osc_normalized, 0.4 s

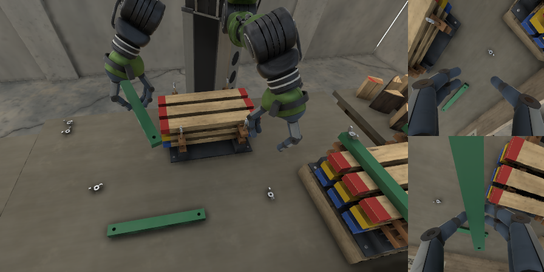R 393 69 257, -1 0 -100, -92 39 1, 25, tips 0 -22 145, 12 21 146, -12 20 147. L 293 432 254, 0 0 -100, 17 98 0, 53, tips 0 35 145, 12 -35 147, -12 -34 146. Base. Camera 659 475 629, -55 -36 -75, -56 82 3

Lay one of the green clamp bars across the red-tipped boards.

[-0.225, 0.027, -0.058, 0.087, -0.045, -0.142, 0.85, 0.000, -0.010, 0.001, 0.000, 0.006, -0.003, 0.000, 0.000, 0.000, 0.003, 0.002, -0.002, 0.000, 0.000, 0.000, 0.16, 0.000, 0.000, 0.000, 0.000, 0.000, 0.000, 0.000, 0.000, 0.000, 0.000, 0.000, 0.000]
